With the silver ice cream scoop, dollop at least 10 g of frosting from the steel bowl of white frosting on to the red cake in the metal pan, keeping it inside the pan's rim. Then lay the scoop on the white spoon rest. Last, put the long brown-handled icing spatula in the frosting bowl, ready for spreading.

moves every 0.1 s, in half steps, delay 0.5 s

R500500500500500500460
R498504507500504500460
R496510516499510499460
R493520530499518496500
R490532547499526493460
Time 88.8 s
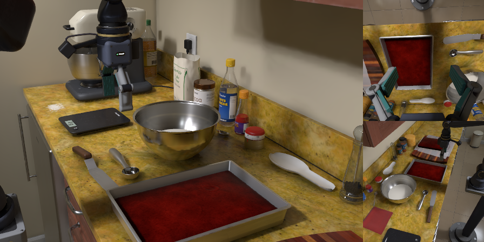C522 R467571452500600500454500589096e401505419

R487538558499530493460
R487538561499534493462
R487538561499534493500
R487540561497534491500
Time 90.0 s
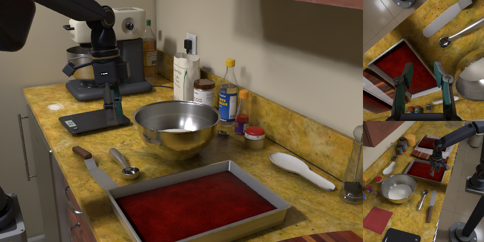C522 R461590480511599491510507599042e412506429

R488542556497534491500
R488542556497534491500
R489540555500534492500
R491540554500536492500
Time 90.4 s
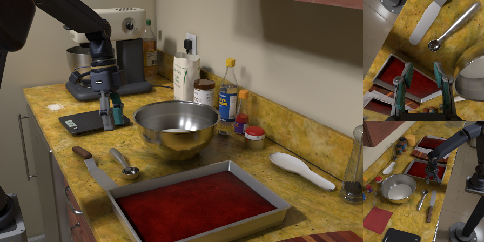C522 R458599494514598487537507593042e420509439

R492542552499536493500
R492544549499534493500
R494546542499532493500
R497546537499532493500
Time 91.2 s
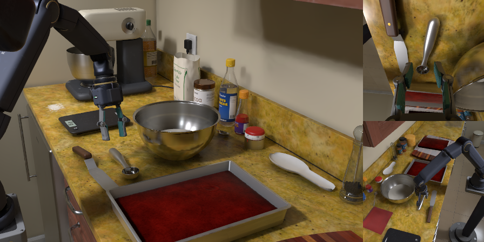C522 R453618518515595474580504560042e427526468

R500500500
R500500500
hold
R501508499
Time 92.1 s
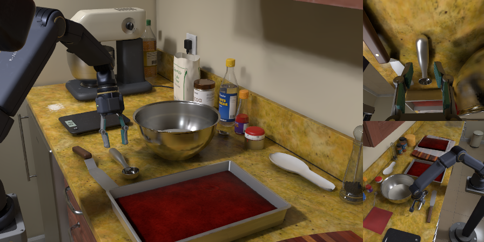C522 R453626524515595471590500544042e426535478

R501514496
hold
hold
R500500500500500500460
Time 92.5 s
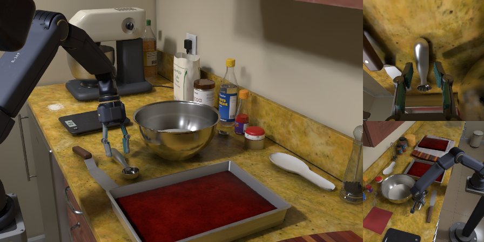C522 R454633522515594471589500545042e428537479

R500500500500500500460
R500500500500500500460
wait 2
R500500500500500500464
hold
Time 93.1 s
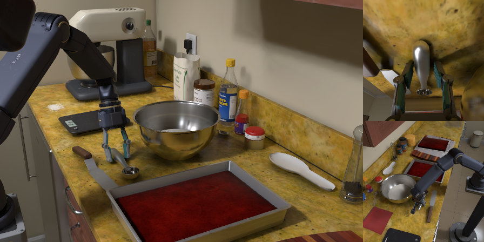C522 R455636521515595471589500545042e428539480

hold
hold
hold
hold
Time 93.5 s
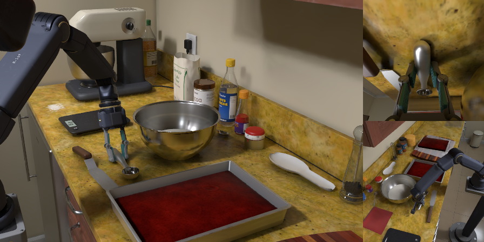C522 R455636521515595471589500545026e428539480

hold
R499486501501498501500
R499468504
R498440507506498503500
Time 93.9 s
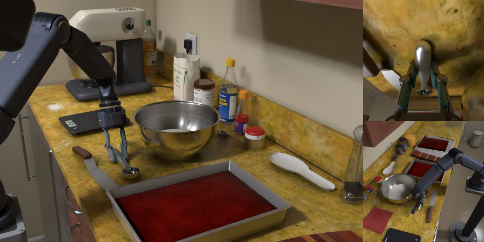C522 R455636521515595471589500545026e428539480

R498416507510498504500
R500402508513496507500e501452452
R506398511514496509500e505458451
R515398516517496509500e506468458
R525402523518494510500
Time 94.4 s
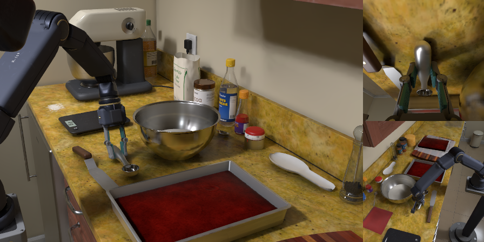C522 R454631522514595473589500546026e427535477

R539414534522494512500
R550428543527494516500
R559452552528492517500
R563476556531492517500
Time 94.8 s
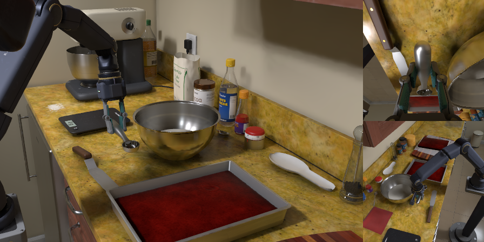C522 R455612524511598482587499549026e427527469

R562502557532494516500
R557522556534494517500
R550540552534494517500
R542550543529494516500
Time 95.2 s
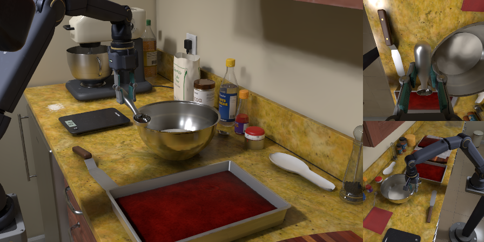C522 R465591532499600502585499553026e435527464

R529544530522496512500
R518532519515498507500
R510518507508498503500
hold
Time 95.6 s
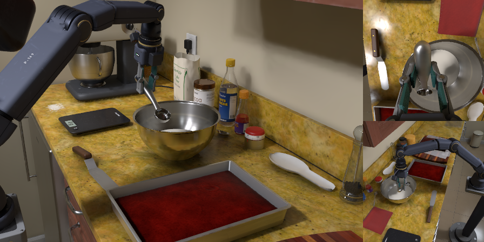C522 R476591543486596523582498557026e445536466

R500500500
hold
R500502500
R500516497
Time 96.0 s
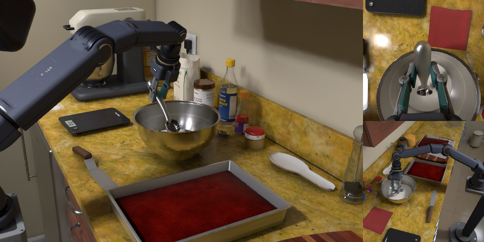C522 R483600550476589539580495559026e454546467

R501530496
R503546492499500499500
R504558487493500496500
R509552480487500490500
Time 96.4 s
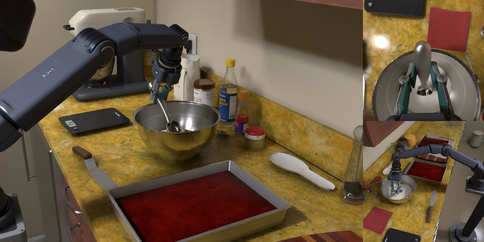C522 R484601551476588540580495560026e454546467

R510540476482500484500
R514526472476500481500
R514514472475500480500
R513494479479500481500
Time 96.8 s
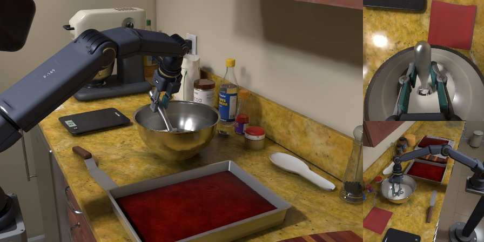C522 R484611549477590538580495560026e456547466

R507476487485500487500
R503458494489500491500
R500450500492500494500
R499452501494500494500
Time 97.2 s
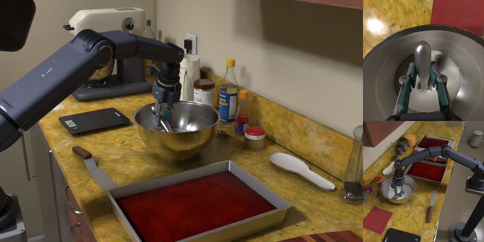C522 R487617543489597523579494561026e452546470

R499462501
R499478501499500499500
hold
hold
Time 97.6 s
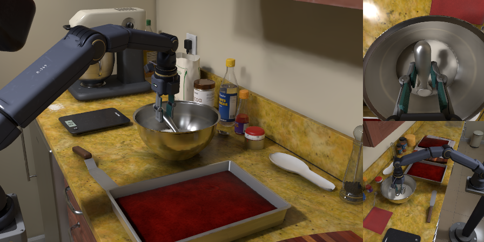C522 R488609541497599514579494561026e448545472

hold
hold
hold
hold
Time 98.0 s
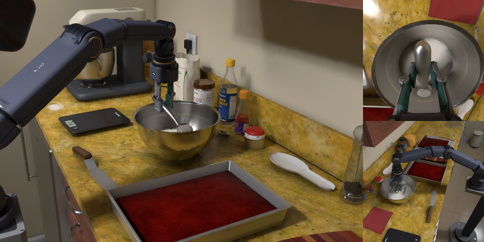C522 R488604541499599513579493561026e447544472

hold
hold
hold
hold
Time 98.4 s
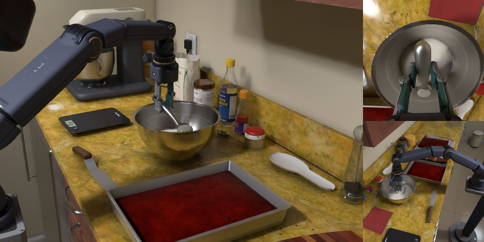C522 R488604542498599513579493561026e447544472

hold
hold
R499480487501504499500
R499458473504510499500
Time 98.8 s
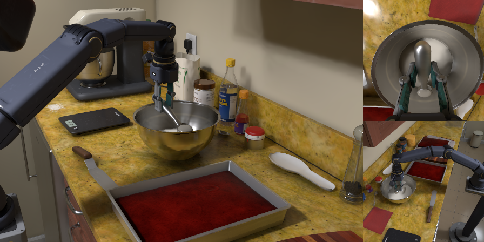C522 R488604541499599513579493561026e447544472

R501438455507516499500e489432443
R502426439510520499500
R505424425513520499500
R510432418517520500500
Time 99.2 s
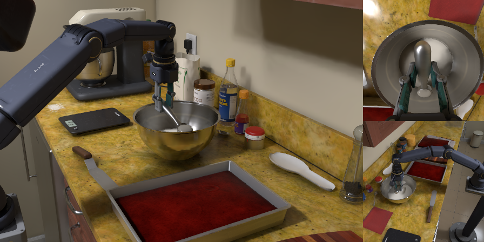C522 R488604541499599513579493561026e447544472

R512440412520522503500
R514448411523522503500
R515458410525522503500
R517466408527520505500
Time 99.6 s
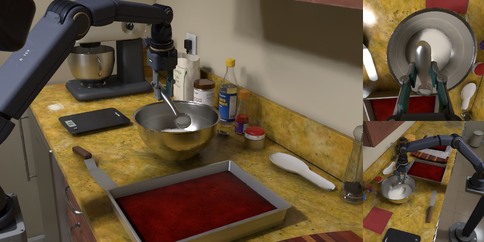C522 R488589530502598520586488550026e444530461

R518472413528518506500
R517478417530518505500
R515484421531516503500
R517488425532514505500
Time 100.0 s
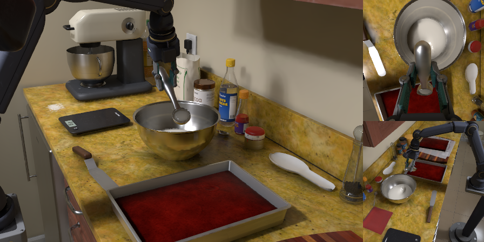C522 R491577510505593537593482532026e436515441

R515492429532514505500
R514494431532512505500
R514498434532512505500
R512498438534512503500
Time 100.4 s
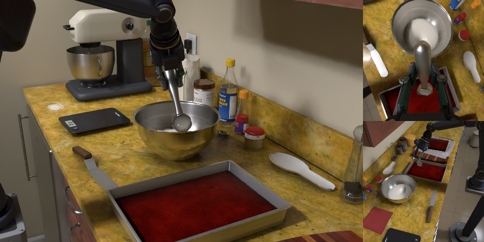C522 R495571489509580559597480511026e424508425

R513500439535510502500
R513504439535510505500
R511508442535510505500
R509510444535508502500
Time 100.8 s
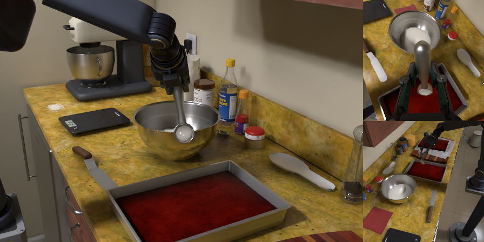C522 R498569475513565575598482498026e422507420

R511510445535508502500
R511512445534508503500
R509518446534508503500
R509520446537508503500
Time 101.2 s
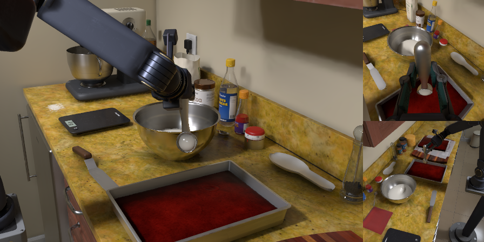C522 R501570460519540590598488484026e427509414

R509522446538506502500
R508526445535506502500e559548457
R509530446535506502500e557554458
R509534446537506500500e556562451
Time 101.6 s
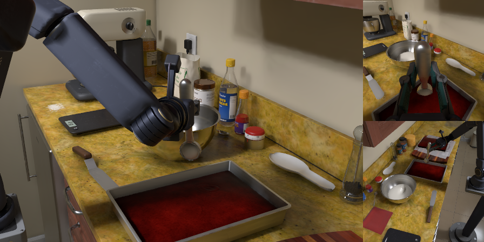C522 R503573449524518595597495477026e434512409

R508540445537506500500
R508542448534506500500
R508536456528506500500
R506528469520504500500
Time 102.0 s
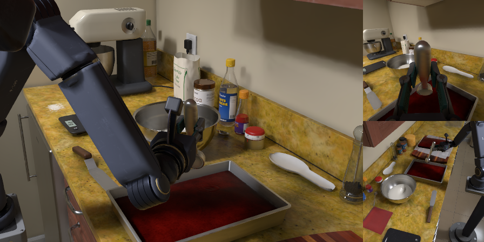C522 R506579435530487595595505471026e450524396

R503516486510502502500
hold
hold
hold
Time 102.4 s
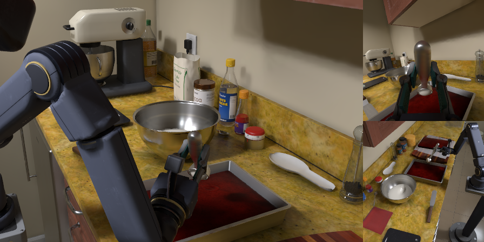C522 R507588423534463587594513469026e460540385

hold
hold
hold
hold
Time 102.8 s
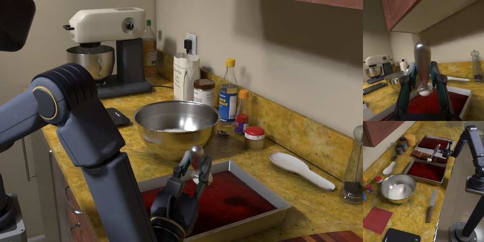C522 R508590421535460585594515468026e461544383

hold
hold
hold
hold
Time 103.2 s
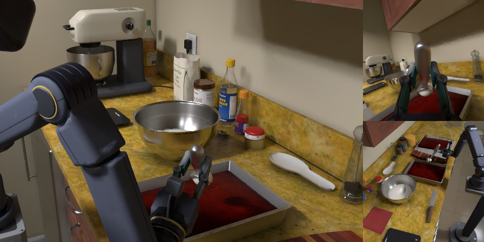C522 R508590421535460585594515468026e461543383

hold
hold
R501482499504498501500
R507394487518496504500e473444529
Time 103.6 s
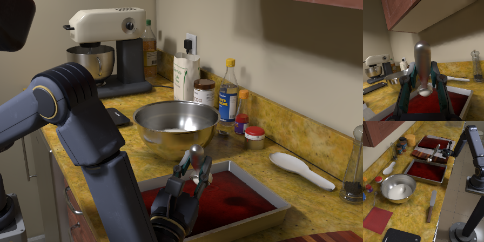C522 R508590421535460585594515468026e461543383

R510342482525494506500
R500508503499500499500
R490672518476508493500
R497532503500502497500
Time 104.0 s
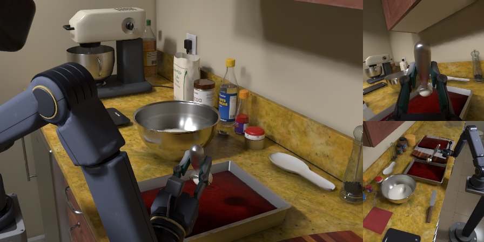C522 R508589421535460585594516469026e461543383

R507342485523492506500
R501468499500498503500
R488656517477508494500
R497530503499500499500
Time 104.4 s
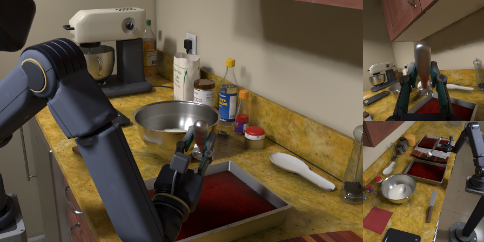C522 R509583421535457583594518470026e457536387

R510318482525490509500e432402530
R507328485521490507500
R500436494
R500490497506500500500
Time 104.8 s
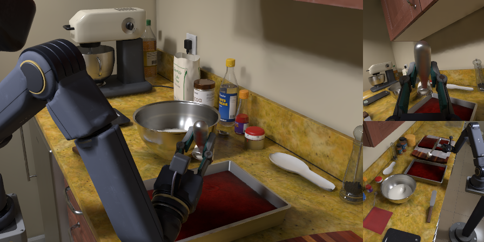C522 R509583421535457583594518470026e457536386

hold
R500498500
hold
hold
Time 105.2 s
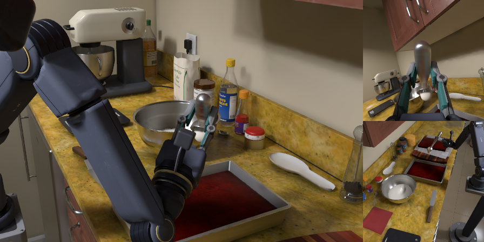C522 R509563419533450580594523476026e452530388

hold
hold
hold
hold
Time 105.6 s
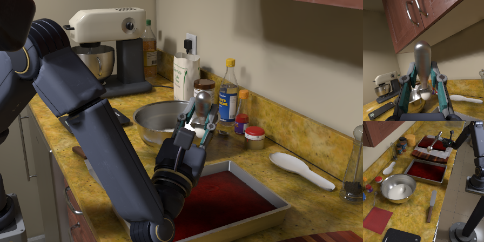C522 R509563419533449579594523476026e452530388

hold
hold
hold
hold
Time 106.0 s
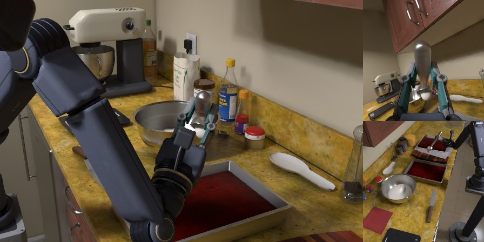C522 R509563419533449579594523476026e452530388

R494640514477508494500
R488734525463512491500
R496546507496500499500
R507342485523490506500
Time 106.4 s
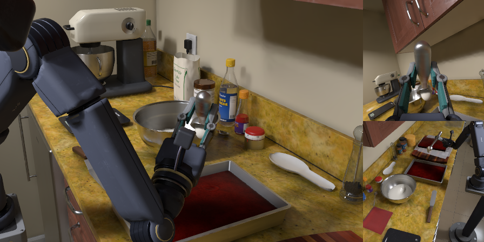C522 R509563419533449579594523476026e452530388

R501468499499498501500
R488656517477508494500e560584487
R496530504501502499500
R510318482527490507500
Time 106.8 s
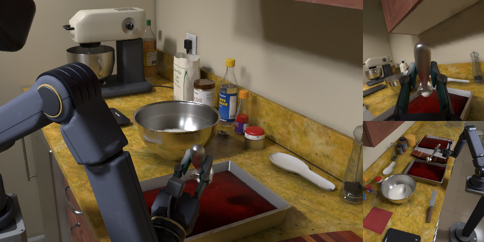C522 R508590421536458583593517468026e462544384

R509328483521490507500
R500434494
hold
hold
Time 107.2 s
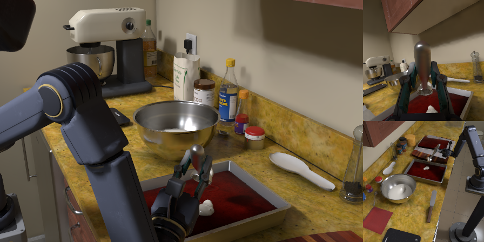C522 R508585421535455582594517470026e461542385

hold
hold
hold
hold
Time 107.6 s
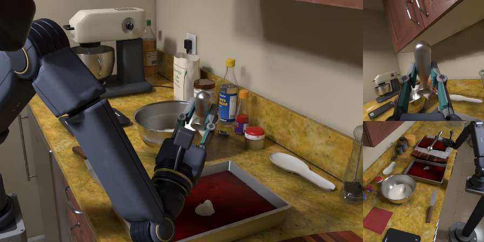C522 R509563419533449579594523476026e452530388

hold
hold
hold
hold
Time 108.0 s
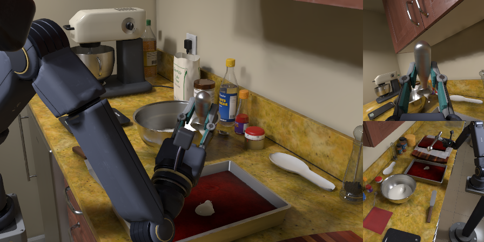C522 R509563419533449579594523476026e452530388

hold
hold
hold
hold
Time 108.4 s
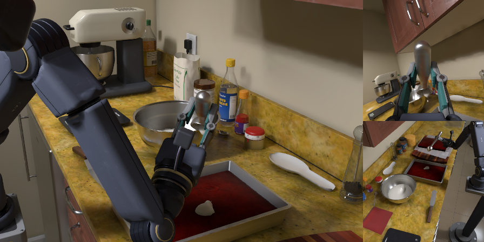C522 R509563419533449579594523476026e452530388

hold
hold
hold
hold
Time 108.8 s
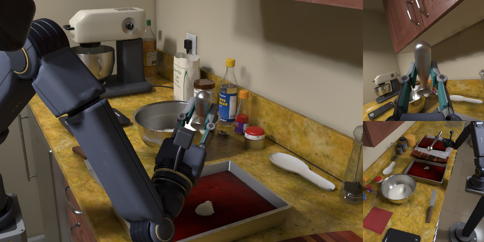C522 R509563419533449579594523476026e452530388

hold
hold
hold
hold
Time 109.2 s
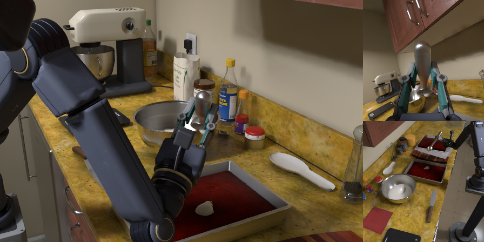C522 R509563419533449579594523476026e452530388

hold
R497516508494500503500
R493534518486500505500
R483558525476500507500
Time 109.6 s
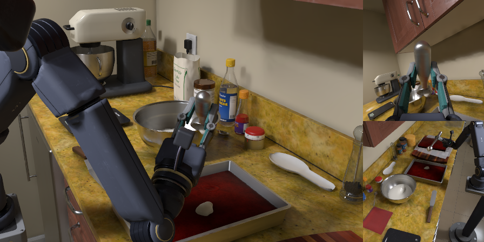C522 R509563419533449579594523476026e452530388

R470578526470498507500
R456588512475494503500
R445588495482490496500
R439584481492486491500
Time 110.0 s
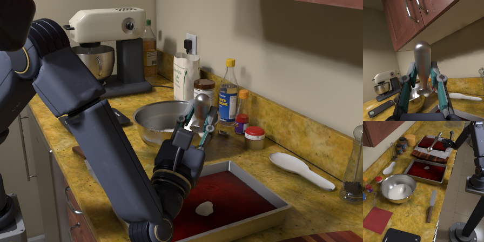C522 R509565420534452581594523475026e452530388

R444578474499484490500e537566469
R462572481503488492500e540568478
R479562493504490493500
R491548503
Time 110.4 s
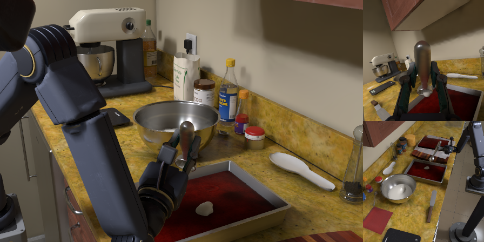C522 R501583423533469589594521473026e454531388

R500534508
R504518513497500500500
R505506514494500503500
R505500514491500503500
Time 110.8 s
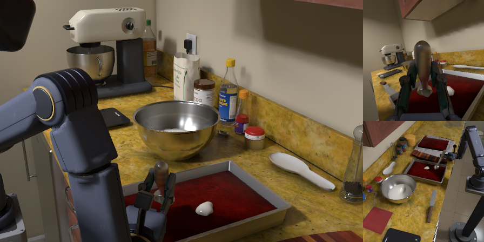C522 R491600419522468592597514481026e461545382

R505496517490502501500
R505494520489502503500
R507494521487500504500
R507494521486500503500
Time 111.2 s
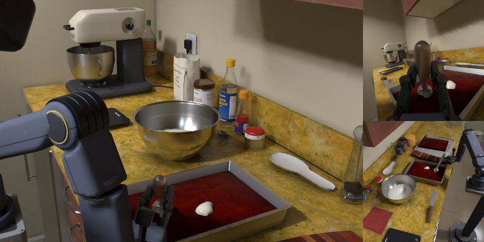C522 R490606421520468592598513483026e465552380

R507494524486500503500
R507496524486500505500
R507496524486500505500
R507494524486500503500
